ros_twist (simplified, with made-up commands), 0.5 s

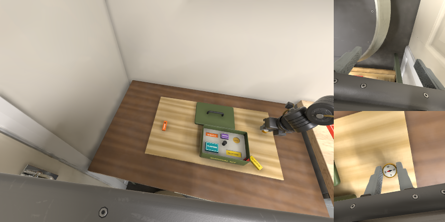R 524 -438 871, 33 -2 -94, -7 -100 0, 29. L 72 274 425, 9 0 -100, 21 98 2, 110. Camera 122 8 1519, 57 7 -82, 12 -99 0

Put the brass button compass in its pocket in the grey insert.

right_twist: {linear: {x: -0.083, y: 0.146, z: 0.090}, angular: {x: 0.00, y: -0.01, z: -0.02}}
right_gripper: {position: 0.027}
left_twist: {linear: {x: 0.000, y: 0.000, z: 0.000}, angular: {x: 0.00, y: 0.00, z: 0.00}}
left_gripper: {position: 0.110}
